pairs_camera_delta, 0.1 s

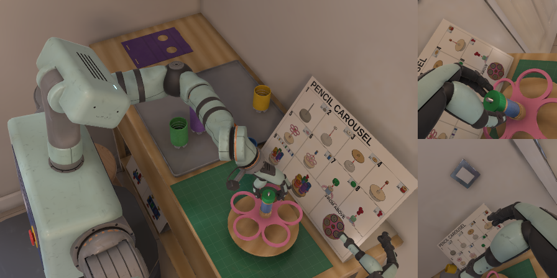R 285 181 838, -22 -69 69, 91 11 40, 81, tips 13 -10 103, 18 89 104, 3 90 105. L 148 138 1122, -1 66 75, -100 -3 1, 38, tips 13 -14 105, 18 -64 105, 3 -64 105. Base. Camera 1116, 1 -66 -75

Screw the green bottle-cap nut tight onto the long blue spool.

R: position x=+0 y=+0 z=+0 | L: position x=+1 y=+0 z=-1 rotation rx=+0.2 ry=-11.8 rz=-13.9 grip=+1 thumb thumb_x=+0 thumb_y=+1 thumb_z=+0 index index_x=+0 index_y=+0 index_z=+0 middle middle_x=+0 middle_y=+0 middle_z=+0
